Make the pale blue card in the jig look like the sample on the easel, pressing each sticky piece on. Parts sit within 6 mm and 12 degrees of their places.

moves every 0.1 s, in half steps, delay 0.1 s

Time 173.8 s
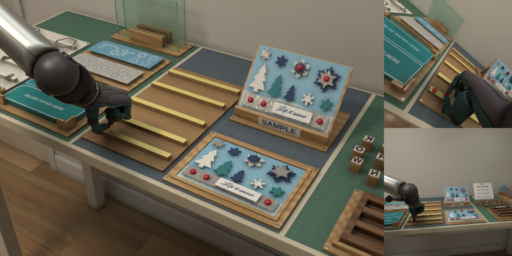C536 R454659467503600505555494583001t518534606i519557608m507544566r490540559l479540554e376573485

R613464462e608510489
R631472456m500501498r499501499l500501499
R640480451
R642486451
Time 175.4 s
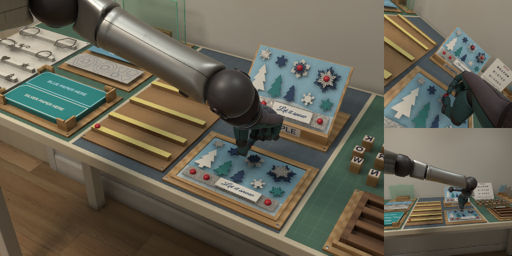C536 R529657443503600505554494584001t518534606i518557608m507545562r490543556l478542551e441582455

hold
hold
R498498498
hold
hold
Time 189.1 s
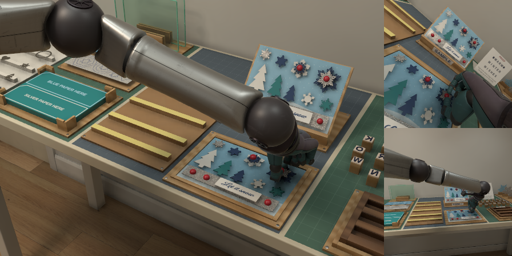C536 R542663432504600505555494584006t518531607i519560608m506545566r490541559l479541553e451588438

R496498500t500499499m500499505r500500503l501498503
Rm500500505r500500504l501498503
R496496500m500500504l500499503
R498484500498500502500m500500503r500500502
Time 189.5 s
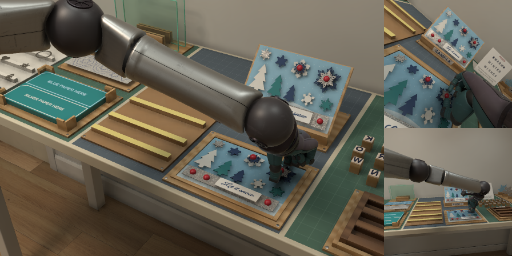C536 R542663432504600505555494583009t518530606i518564608m506544571r490541563l479539557e451588438

R498472498493500505500i500500499r500500502
R490472485489500509500m500500501l500500501
R481480472485500510500r500499501l500500501e497494508
R481494472r500499501e495504506
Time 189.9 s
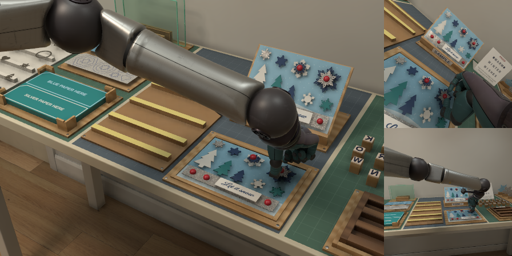C536 R542660431501600502555498584009t518530606i518564608m506544574r490541565l478538558e451586439

R486504480
R493514491l501501501
R496516496
R498514498
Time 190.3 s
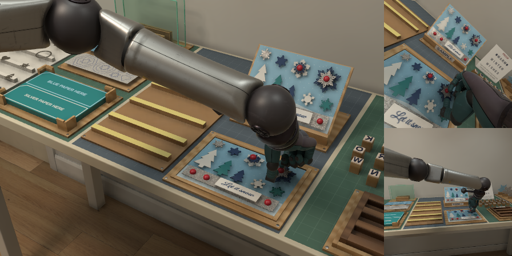C536 R540661428498600497555503584009t518530606i518564607m506544574r490540566l479539560e451587439

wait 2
Ri500500501
hold
Ri500500502
R496500498i499500502
R496488498i499501502
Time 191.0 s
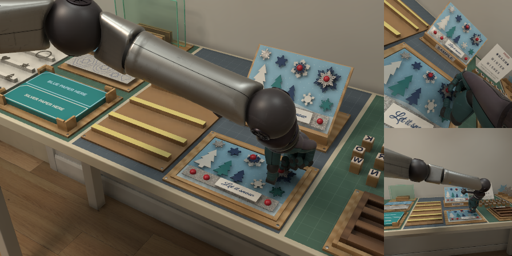C536 R540662428498600498555503584008t518530606i518563607m506544574r490540566l479539560e451587439

R496470496t499494500i498508502
R495444493t497486502i497519501
R491420489t497488501i498515499e496466518
R481398474t499492500i499506498
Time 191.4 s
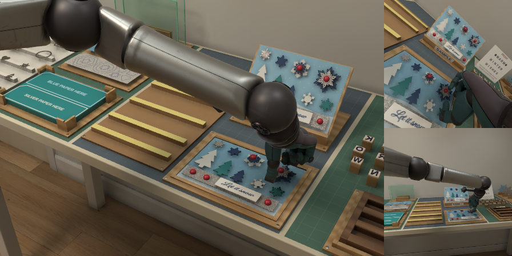C536 R540656428498600497555503584028t515518608i516579609m506544574r490540566l479539560e451584441

R469386454
R453384431i500499500e498444516
R443392415e501450508
R441414413
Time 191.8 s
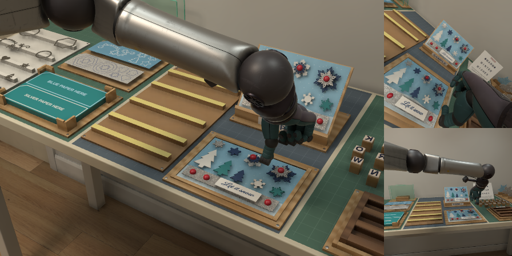C536 R535641421499600497555503584030t516516607i516579608m506544574r490540566l479539560e450578443

R446434422
R462458444
hold
hold
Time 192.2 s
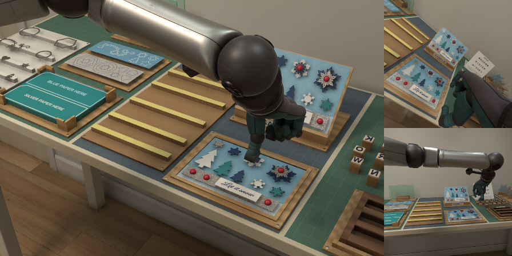C536 R528631410499600497555503584030t516516607i516579608m506544574r490540566l479539560e450572443

hold
hold
hold
hold
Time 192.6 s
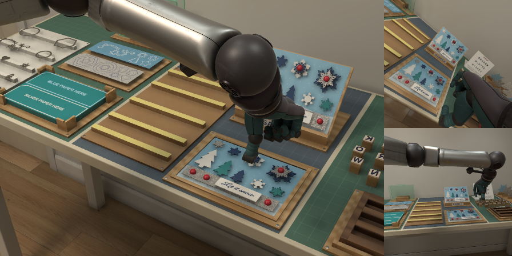C536 R527631409498600497555503584030t516516607i516579608m506544574r490540566l479539560e451572443

hold
hold
hold
hold
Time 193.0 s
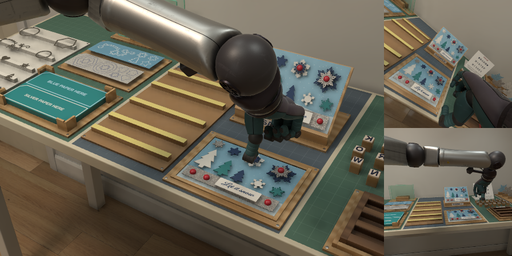C536 R527631409498600497555503584030t516516607i516579608m506544574r490540566l479539560e451572443

done
